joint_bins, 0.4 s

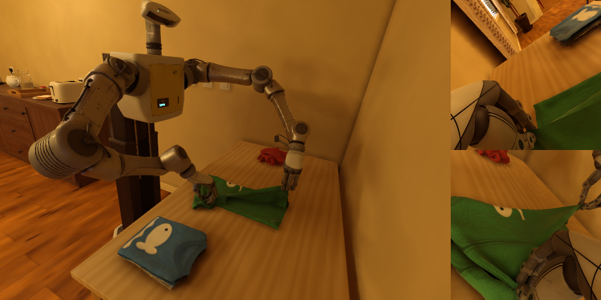R joints 45 62 -101 131 -6 -50 80, 418 -144 780, 2 2 -100, 79 61 2, 0, tips 19 48 129, 24 63 133, 6 65 133, -11 68 131. L joints 91 27 -129 62 8 31 85, 717 -3 869, 0 -2 -100, -17 99 -2, 0, tips 19 -50 131, 25 -64 136, 7 -59 134, -11 -56 131. Torso joints 742. Base. Camera 777 -768 1313, -37 84 -39, 90 43 8

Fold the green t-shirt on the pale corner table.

129 127 128 127 130 128 128 0 128 130 128 128 126 127 128 126 127 128 124 128 128 128 128 128 128 128 128 0 128 128 128 128 128 128 128 128 128 128 128 128 128 128 128 128
